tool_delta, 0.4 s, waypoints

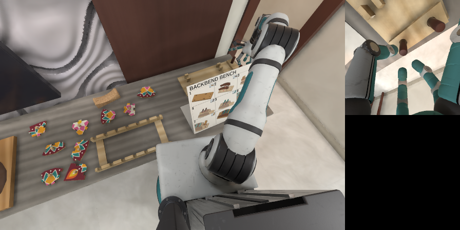R 448 735 725, 0 100 0, 94 0 35, 36, tips 0 -26 147, 113 -37 129, 15 21 147, -15 21 147, -113 -37 129. Base. Camera 844, 0 90 43, 100 0 0

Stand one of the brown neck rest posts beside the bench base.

R501499520500500500489t500506500i499500500m497496500r502497500l501500500 B500500500
